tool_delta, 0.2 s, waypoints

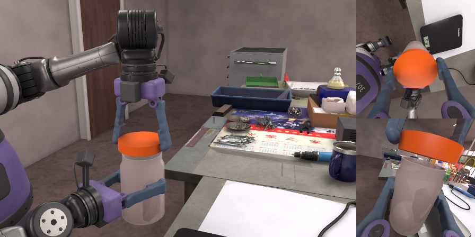R -74 311 612, 64 0 77, 77 1 -64, 85. L -72 225 614, 0 100 0, 93 0 -36, 89. Camera 1240, 0 28 96, 100 0 0

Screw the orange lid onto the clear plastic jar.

R501500500500500500491 L501500507500500500490
